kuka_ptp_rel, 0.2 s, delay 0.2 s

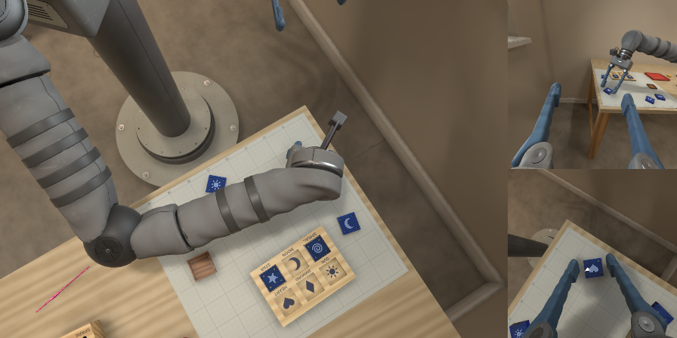R joints 46 43 -49 93 -131 99 -82, 544 -200 30, 1 41 -91, 100 -3 0, 56. L joints 19 55 -50 134 18 -25 -139, 462 53 165, 63 -75 -20, -77 -64 -3, 124. Camera 486 -453 868, -7 22 -97, 97 26 -1

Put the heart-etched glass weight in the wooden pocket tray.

R: PTP_REL {A1 0.06, A2 -0.05, A3 -0.04, A4 -0.13, A5 0.04, A6 0.02, A7 -0.08}
